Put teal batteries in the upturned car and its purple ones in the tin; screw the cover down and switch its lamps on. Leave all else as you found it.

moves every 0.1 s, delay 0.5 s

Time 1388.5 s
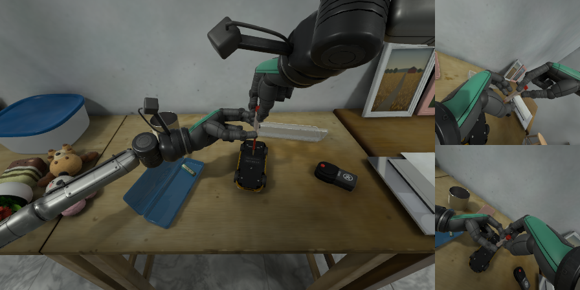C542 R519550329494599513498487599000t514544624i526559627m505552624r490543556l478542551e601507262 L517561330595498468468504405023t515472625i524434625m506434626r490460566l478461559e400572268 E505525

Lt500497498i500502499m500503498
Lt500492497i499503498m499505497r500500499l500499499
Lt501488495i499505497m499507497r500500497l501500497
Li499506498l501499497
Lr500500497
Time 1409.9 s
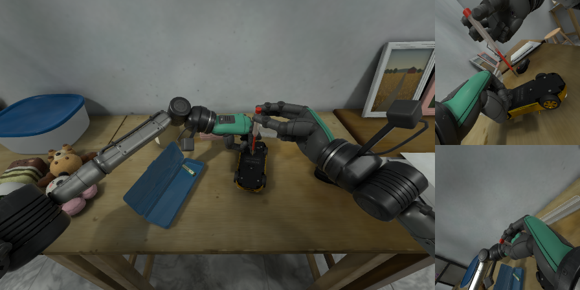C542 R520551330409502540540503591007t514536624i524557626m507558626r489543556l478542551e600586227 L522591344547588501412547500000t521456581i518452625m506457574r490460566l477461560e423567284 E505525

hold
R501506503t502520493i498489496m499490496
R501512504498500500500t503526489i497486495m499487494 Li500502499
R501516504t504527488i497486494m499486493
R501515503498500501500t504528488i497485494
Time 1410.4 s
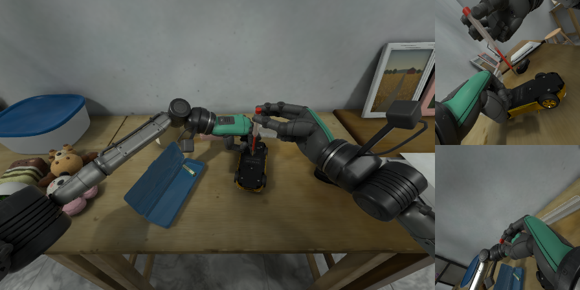C542 R520551330409502540540503591007t514536624i524557626m507558626r489543556l478542551e601586227 L522591345548588502412548500000t521456581i517451625m506457574r490460566l477461560e424568285 E505525

R501514503 Li500501500
R501512502 Li499500500
R501510501 Li500501500
R501509501 Li500504499
R501506501
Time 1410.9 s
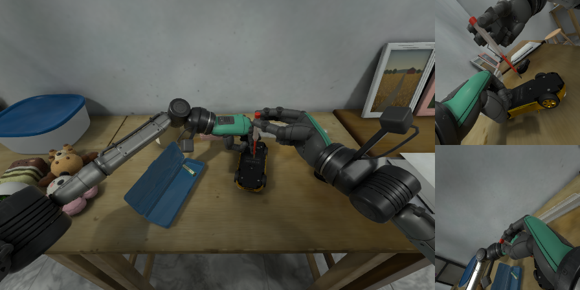C542 R520555331409503540540504591006t514536624i523556626m507558626r489543556l478542551e600587227 L522591345548587501412548500000t521456581i517451625m506457574r490460566l477461560e424568285 E505525

hold
R500501502
hold
Li500502499
hold
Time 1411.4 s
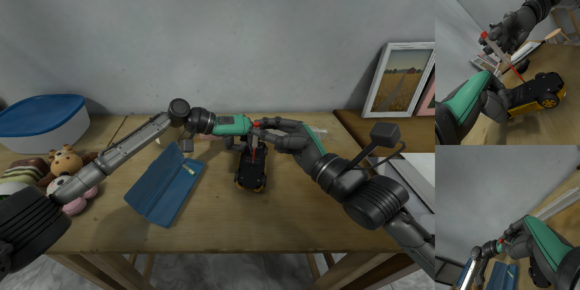C542 R520561331409502540540505591006t514536624i523556626m507558626r489543556l478542551e599588224 L522591345548588501412548500000t521456581i517451625m506457574r490460566l477461560e424568285 E505525

Li500501500
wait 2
R501501502 Li500502499
R501501503
Li500501500
Li500502499
Li500501500
R500501501 Li500501500
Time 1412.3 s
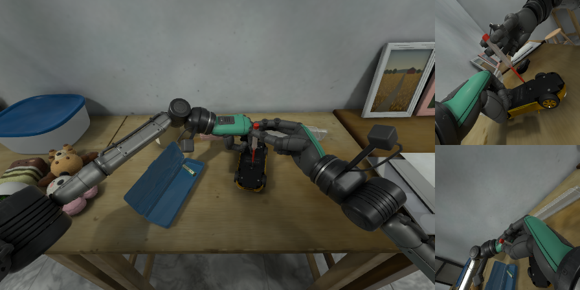C542 R520561331409502540540505591006t514536624i523556626m507558626r489543556l478542551e599588224 L522591345548588502412548500000t521456581i517452625m506457574r490460566l477461560e424568285 E505525

Li499500500
R500502501500500501500 Li500502499
R500502500500500502500
R501503500499500503500
Li500501500
hold
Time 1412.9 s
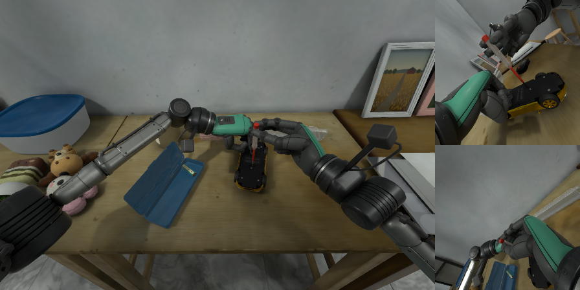C542 R520561332409502540540505591006t514536624i523556626m507558626r489543556l478542551e599588224 L522591345548588502412548500000t521456581i517452625m506457574r490460566l477461560e424568285 E505525

Li500502499
Li501504499
hold
hold
R501501501500501500500t505528488m498485493 Li500505498
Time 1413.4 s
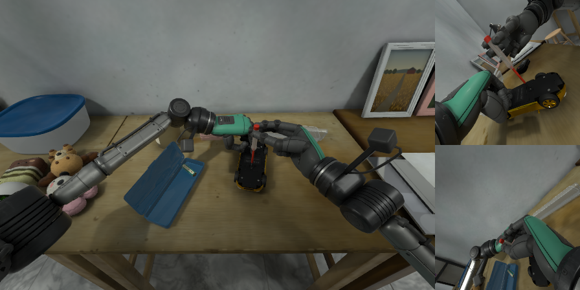C542 R520562331408500540540507591006t514536624i523556626m507558626r489543556l478542551e598589223 L522591345548588501412548500000t521456581i517451625m506457574r490460566l477461560e424568285 E505525

R501501501500502500500
R501501501500503500500
R500501501 Li501505498
R500501501500502500500 Li501506498
hold
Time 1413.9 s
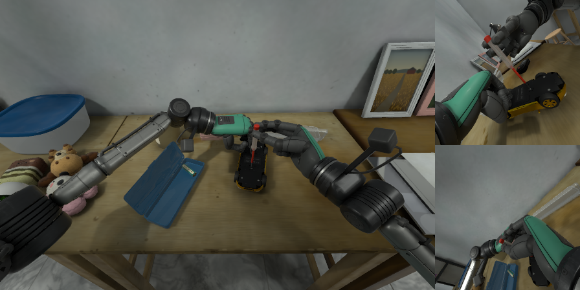C542 R520562331409500540540507591006t514536624i523556626m507558626r489543556l478542551e598589223 L522591345548587502412548500000t521456581i517451625m506457574r490460566l477461560e424568284 E505525

hold
L500510500i501505498
hold
R500501502 Li500504499
R501501503 Li501504499
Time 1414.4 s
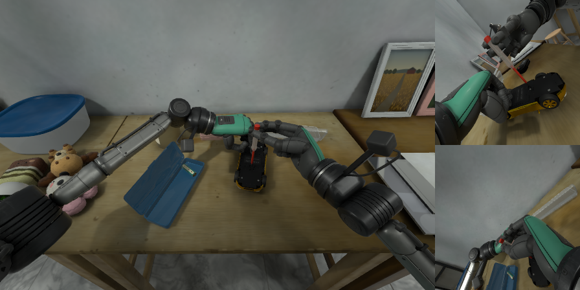C542 R521562331410500544544507590006t515536624i523556626m507557626r489543556l478542551e596591222 L522591345548587502412548500000t521456581i517452625m506457574r490460566l477461560e424568285 E505525

R502501503 Li500503499
Li501504498
hold
Li501505498
hold
Li501507498
R500501502 Li501508497
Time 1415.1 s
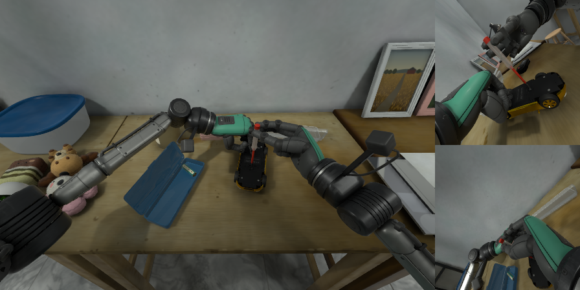C542 R521562332410500544544507590006t515536624i523556626m507557626r489543556l478542551e595592222 L522591345548588502412548500000t521456581i517452625m506457574r490460566l477461560e424568284 E505525

Li501507498
Li501506498
hold
hold
hold
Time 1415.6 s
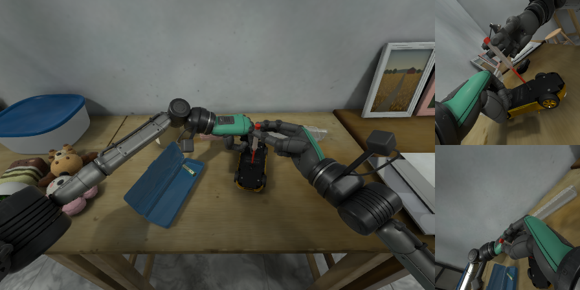C542 R521562332410500544544507590006t515536624i523556626m507557626r489543556l478542551e595591222 L522591345548587502413548500000t521456581i517451625m506457574r490460566l477461560e423568284 E505525

R501500501
hold
hold
hold
R500501502
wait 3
Rt504528488i498486494
R500501501
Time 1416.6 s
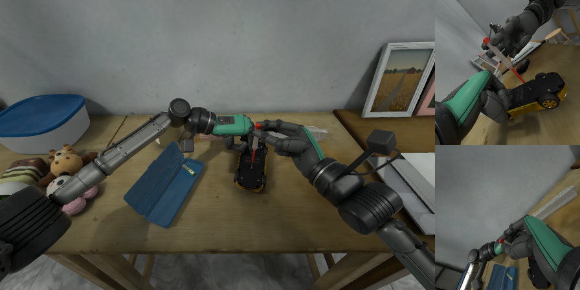C542 R521562332410500544544507590006t515536624i523556626m507557626r489543556l478542551e595591222 L522591345548587502412548500000t521456581i517452625m506457574r490460566l477461560e423568284 E505525

hold
Ri497488495m498485492
hold
hold
R500501499
R500501497
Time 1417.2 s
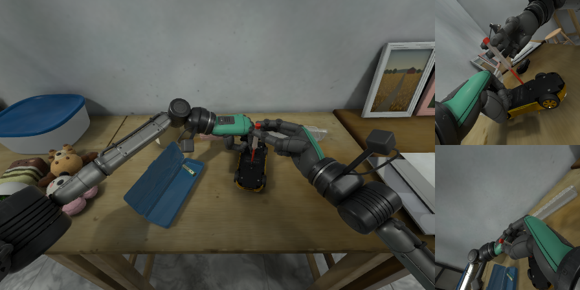C542 R521562332410500544544507590006t515536624i525556626m508557626r489543556l478542551e595591222 L522591345548587502412548500000t521456581i517452625m506457574r490460566l477461560e423568284 E505525

hold
hold
hold
hold
R500501500
hold
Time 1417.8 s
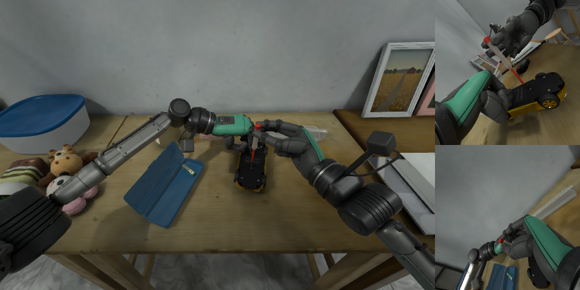C542 R521563331410500544544507590006t516536624i526556626m509557626r489543556l478542551e595592221 L522591345548587502412548500000t521456581i517452625m506457574r490460566l477461560e423568284 E505525

hold
Rt505528487m496484491
hold
Ri496488495m497485492
R500500502t504527488m499487493
R499499502500500499500i496486494m500488494
R499499502499500498500
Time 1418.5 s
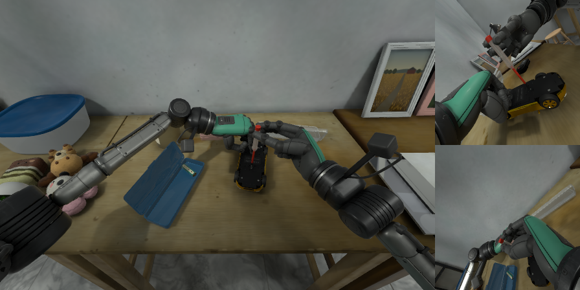C542 R521563331410500544544507590006t516536624i526556626m509557626r489543556l478542551e595592221 L522591345548587502412548500000t521456581i517452625m506457574r490460566l477461560e423568284 E505525

R499500502499500498500 Li501505497
R499500502
R499501502500500499500t502527488i496485494
Li501506498
Li501507497
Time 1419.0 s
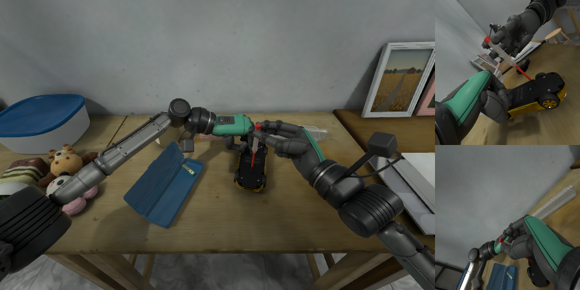C542 R521562331410500544544507590006t517536624i525557626m504556625r489543556l478542551e595592221 L522591345548587502412548500000t521456581i517452625m506457574r490460566l477461560e423568284 E505525

hold
R501500502 Li501508497
R502500506
R502501510
R502501508 Li501508497
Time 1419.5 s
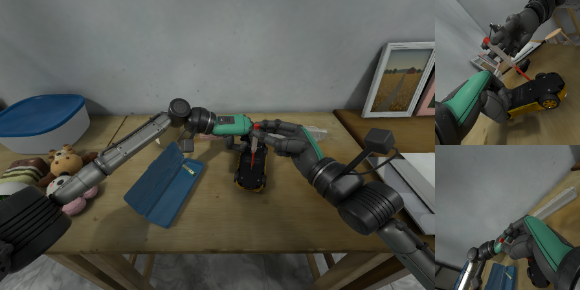C542 R521562332410502544544506590006t516536624i524557626m505557625r489543556l478542551e596591222 L522591345548587502413549500000t521456581i517451625m506457574r490460566l477461560e424568284 E505525

R501501504t501527488i497484493
Li502510496
Li502509497
hold
hold
R500501501
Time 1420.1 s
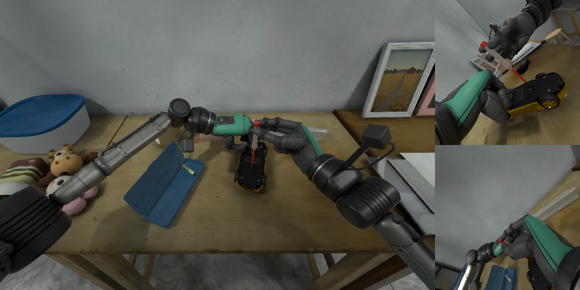C542 R521562334410502544544506590006t516536624i524557626m505557625r489543556l478542551e596591224 L522591345549587502413549500000t521456581i517451625m506457574r490460566l477461560e423568284 E505525

Li500508497
hold
hold
R500501502 Li501507497
hold
Rt501526489 Li501506498
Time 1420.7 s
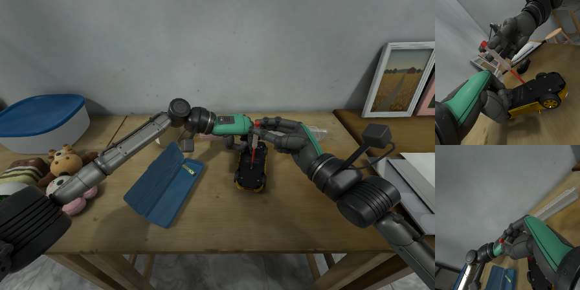C542 R521562334410502544544506590006t515536624i524557626m505557626r489543556l478542551e596591224 L522591345548587502413548500000t521456581i518452625m506457574r490460566l477461560e423568284 E505525

R500500501 Li501507497
hold
Li501506498
R500501501 Li501507497
hold
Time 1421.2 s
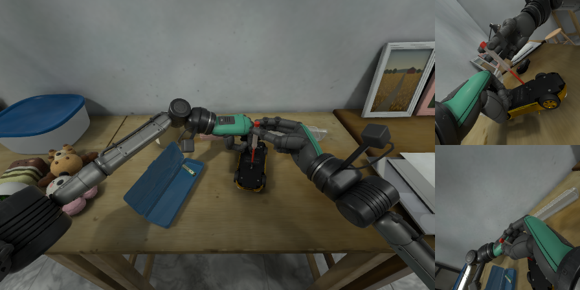C542 R521562334410502544544506590006t515536624i524557626m505557626r489543556l478542551e596591224 L522591345548587502412548500000t521456581i517454624m506457574r490460566l477461560e423568284 E505525

hold
R500500501t501524491i497487495m501489495
Rt500521492i498488495m501491495 Li501506498
R500499501t500520493i498489496m500491496
R500499501t500518493i498490496 Li501508497
Rt501518494i498491497
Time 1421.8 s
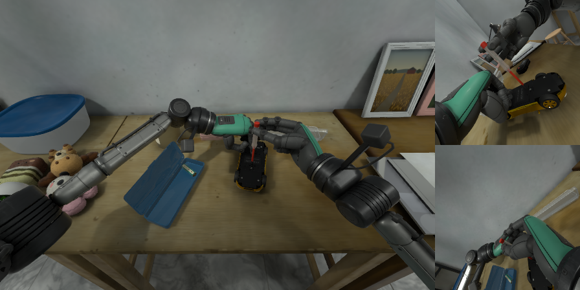C542 R521562334410502544544506590006t514536624i524556625m505557626r489543556l478542551e596591224 L522591345548587502413548500000t521456581i517452625m506457574r490460566l477461560e423568284 E505525

Rt502517494m500491496
Ri498492497
Rt502516494
hold
hold
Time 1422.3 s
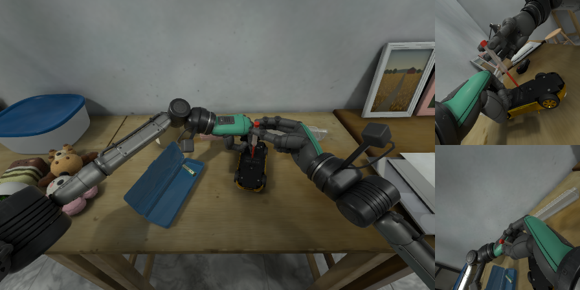C542 R521562334410502544544506590006t513536624i524555625m506558626r489543556l478542551e596591224 L522591345548587502413548500000t521456581i517452625m506457574r490460566l477461560e424568284 E505525

R500500498498500501500e504497500
R499500496496500501500e504497499
R499500494496500501500
R499502495496500501500
R500502497497500501500
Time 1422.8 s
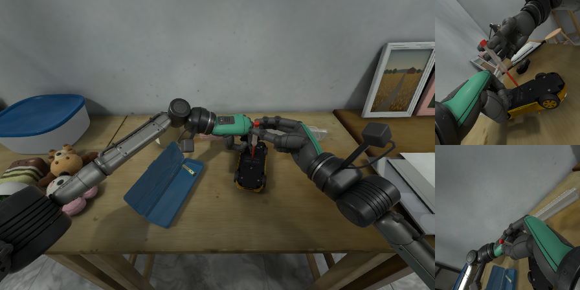C542 R521562334410502544544506590007t513535624i524555625m506558626r489543556l478542551e596591224 L522591345548587502413548500000t521456581i517452625m506457574r490460566l477461560e423568284 E505525

R500501500t503516495
hold
hold
R500501502500499500500m500492496
R501501502500498500500
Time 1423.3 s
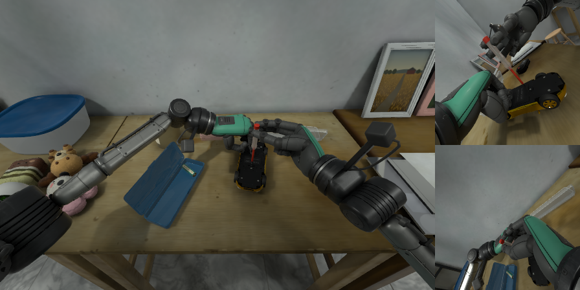C542 R521562332410503544544511589007t513535624i524555625m506558626r489543556l478542551e597590223 L522591345548587502412548500000t521456581i517452624m506457574r490460566l477461560e424568284 E505525

R501501501500498500500 Li501507497
R500501501
hold
R500501501 Li501508497
hold
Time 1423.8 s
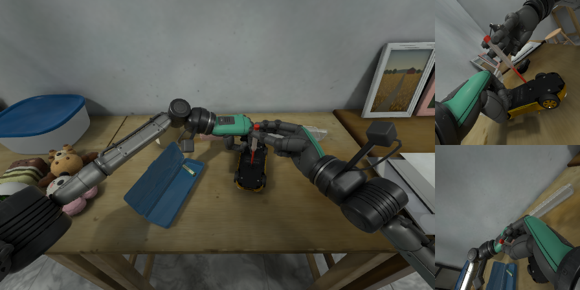C542 R521562331410503544544512589007t514535624i524555625m506558626r489543556l478542551e597590224 L522591345548587502413548500000t521456581i517452624m506457574r490460566l477461560e424568284 E505525

R501502501
hold
Li501507497
hold
hold
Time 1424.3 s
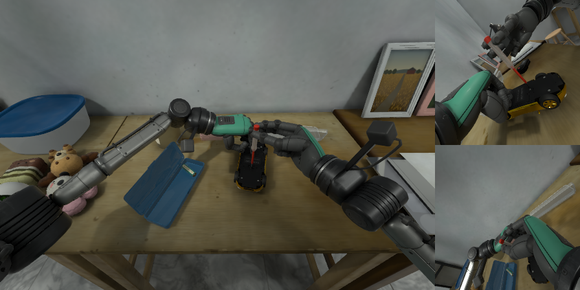C542 R521562331409503542542512590007t514535624i524555625m507558626r489543556l478542551e598589224 L522591345548587502413548500000t521456581i517452625m506457574r490460566l477461560e424568284 E505525

R500499501 Li501508497
R500498501 Li501509496
R500498502 Li501508497
R499500503
R499501503
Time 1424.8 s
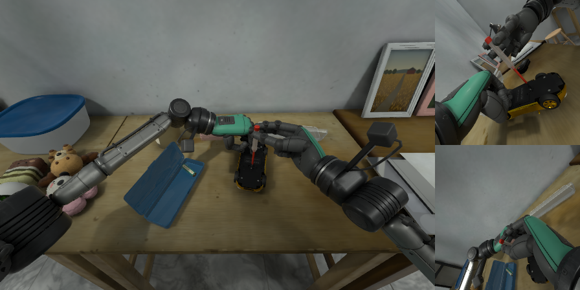C542 R521563331409503542542512590007t514535624i524555625m507558626r489543556l478542551e598589224 L522591345548587502413548500000t521456581i517452625m506457574r490460566l477461560e424568284 E505525

R500501503
hold
Rt503516495
Li501507497
hold
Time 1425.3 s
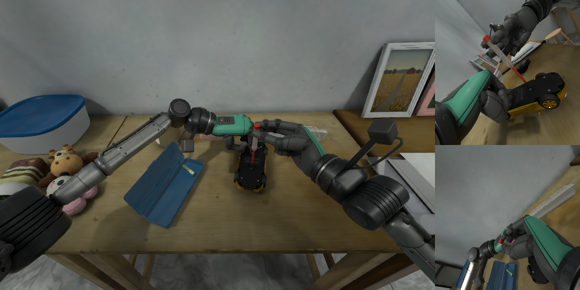C542 R521562332409503542542512590007t514535624i524555625m507558626r489543556l478542551e598589224 L522591345548587502413548500000t521456581i517452624m506457574r490460566l477461560e424568284 E505525

hold
Li501508497
R500502502 Li501507497
Li501508497
hold
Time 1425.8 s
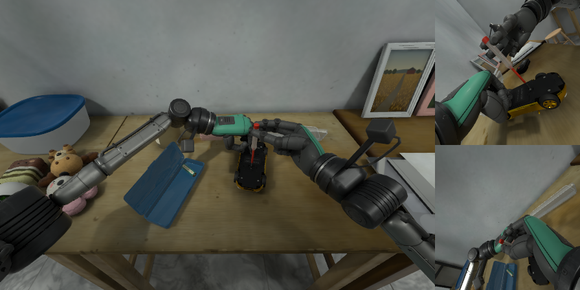C542 R521562332409503542542512590007t515535624i524556625m507557626r489543556l478542551e598589225 L522591345548587502413548500000t521456581i517452624m506457574r490460566l477461560e424568284 E505525

R501501502
hold
hold
Li501507497
hold
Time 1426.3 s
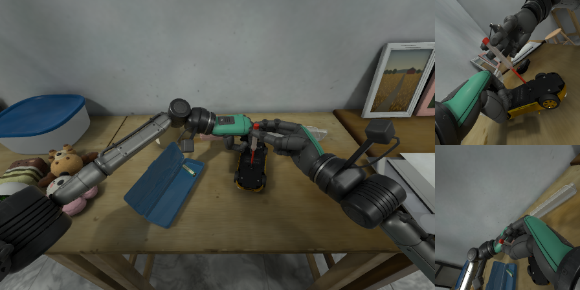C542 R521562332409503542542512590007t515535624i524556625m507557626r489543556l478542551e598589225 L522591345548587502413548500000t521456581i517452625m506457574r490460566l477461560e424568284 E505525

Li501506498
R500500502 Li501507497
hold
Li501506498
Rt503517495 Li501507497
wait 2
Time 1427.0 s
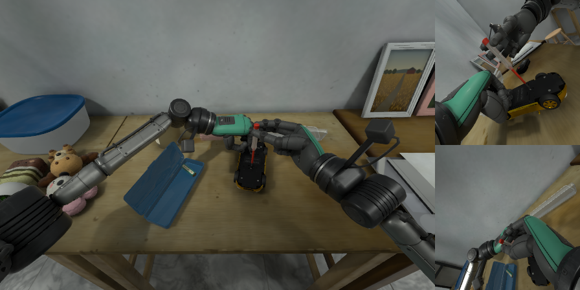C542 R521562333409503542542512590007t515535624i524556625m507557626r489543556l478542551e598589225 L522591345548588502412548500000t521456581i517454624m506457574r490460566l477461560e424568284 E505525

Li501508497
R500501501
R500502502 Li501509497
Li501507497
R500502501
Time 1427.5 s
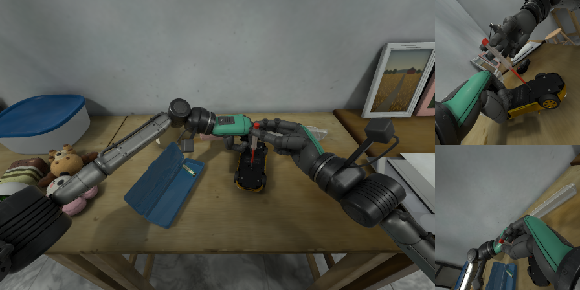C542 R521562333409503542542512590007t515535625i524556625m507557626r489543556l478542551e598589225 L522591345548587502413548500000t521456581i517452625m506457574r490460566l477461560e424568284 E505525

Li501507497
R500502501
hold
R500502501
hold
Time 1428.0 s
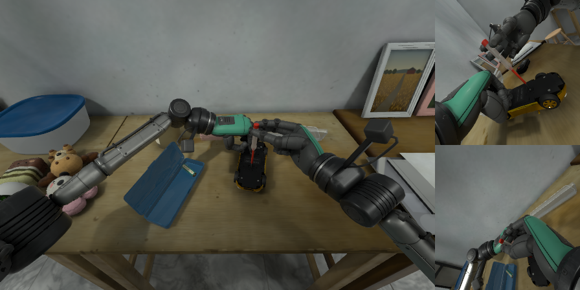C542 R521563333409503542542512590007t515535625i524556626m507557626r489543556l478542551e598589225 L522591345548587502413548500000t521456581i517453624m506457574r490460566l477461560e424568284 E505525

hold
hold
hold
hold
hold
Li501506498
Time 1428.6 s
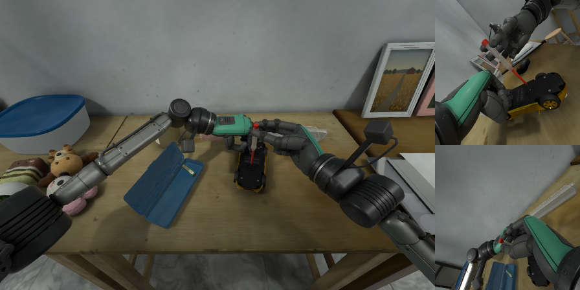C542 R521563333409503542542512590007t516535625i524556626m507557626r489543556l478542551e598589225 L522591345548588502412548500000t521456581i517454624m506457574r490460566l477461560e424568285 E505525

hold
Li501505498
Li500504498
Li500503498
R500501501
R500499501
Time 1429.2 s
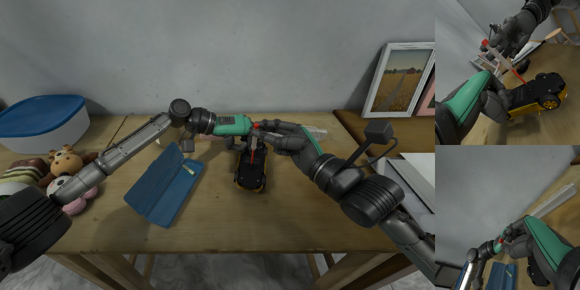C542 R521563333409503542542512590007t516535625i524556626m507557626r489543556l478542551e598589225 L522591345548588502412548500000t521456581i517453624m506457574r490460566l477461560e424568285 E505525

R500499502 Li500502499
R501499503
Li500501499
Li500500499
hold
Li500499500
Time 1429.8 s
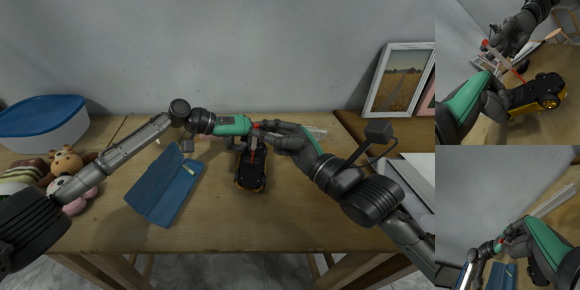C542 R521563333409503542542512590007t515535625i524556626m507558626r489543556l478542551e598589225 L522591345548588502412548500000t521456581i517453624m506457574r490460566l477461560e424568284 E505525

hold
Li499498500
Li499498500
Rt499503500i499499500m499497500 Li499497501
Rm499496499 Li499496501
Rm499495499 Li499497500
Rm499494497
Ri499499500m499494497
